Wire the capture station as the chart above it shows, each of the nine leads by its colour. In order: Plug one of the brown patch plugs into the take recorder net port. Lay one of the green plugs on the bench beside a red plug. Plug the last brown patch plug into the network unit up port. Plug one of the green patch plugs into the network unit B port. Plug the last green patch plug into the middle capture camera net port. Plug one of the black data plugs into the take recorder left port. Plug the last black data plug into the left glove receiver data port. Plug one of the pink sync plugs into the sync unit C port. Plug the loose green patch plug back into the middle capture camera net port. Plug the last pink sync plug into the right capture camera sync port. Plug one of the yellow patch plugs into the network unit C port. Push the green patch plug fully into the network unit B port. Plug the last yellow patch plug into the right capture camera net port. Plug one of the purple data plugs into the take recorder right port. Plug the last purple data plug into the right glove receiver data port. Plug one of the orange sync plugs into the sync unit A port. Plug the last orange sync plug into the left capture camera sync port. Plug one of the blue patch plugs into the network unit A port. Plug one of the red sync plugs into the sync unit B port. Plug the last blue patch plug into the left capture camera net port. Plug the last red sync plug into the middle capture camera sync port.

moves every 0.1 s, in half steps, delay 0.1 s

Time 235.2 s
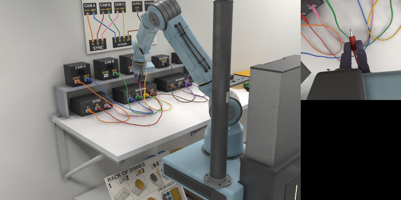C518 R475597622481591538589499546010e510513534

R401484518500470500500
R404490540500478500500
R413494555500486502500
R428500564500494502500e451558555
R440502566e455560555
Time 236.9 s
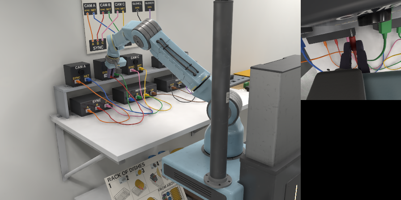C518 R441594642474591533577499564010e493533555

R496500506
R494500506
R492500506
R492498506
R494498508
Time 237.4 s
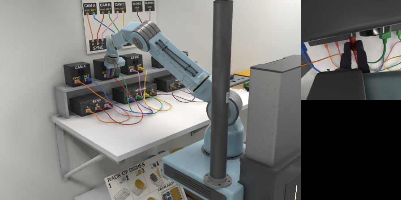C518 R439594644474591533577500564010e493535556

R494500508
R492500508
R493500510
R493500510
R491500511
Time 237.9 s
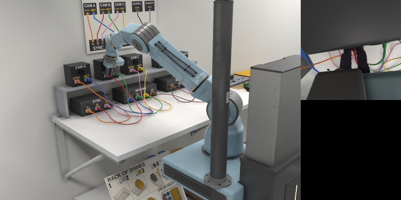C518 R438594645474591532577500564010e492537559

R489500513
R487500515502498502500
R491500513
R491500513
hold
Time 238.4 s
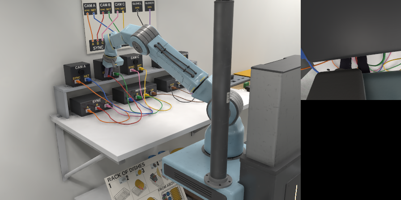C518 R437594646474592531577500564010e491539561

hold
R494500506
R498500502504500502512
hold
R500500502
hold
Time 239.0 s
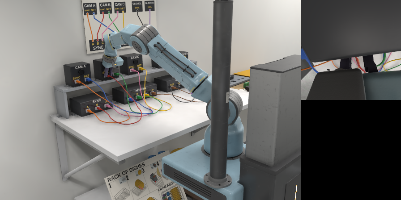C518 R437594647474591532577500564022e491538560

R502498500
R506484494
R511472483
R530472460
R547482441
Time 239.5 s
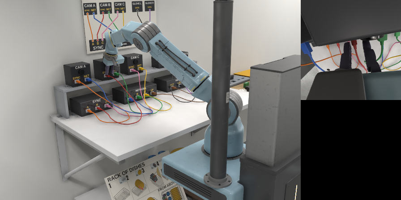C518 R439590644474591533577500564022e493536558

R562486430
R566490426500498500500e548432431
R569490422e554436431
R567486422
R568484424
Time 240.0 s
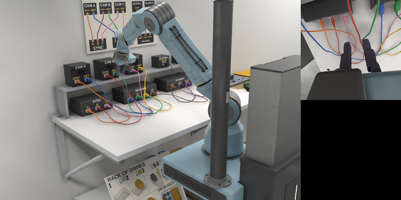C518 R456586624473590533577500564022e505517540

R566480424
R566478424
R566474424
R560474432
R553478441e586472471
